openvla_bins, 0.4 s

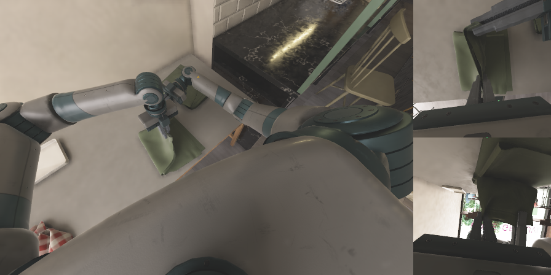R -254 -116 647, -66 74 -15, 74 60 -30, 5. L -180 -14 618, -7 48 88, 75 -56 36, 6. Base. Head -28 65. Camera 687, 0 -42 -91

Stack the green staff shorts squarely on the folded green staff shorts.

150 122 159 131 132 132 0 149 122 158 121 121 131 11 128 128 128 128 128
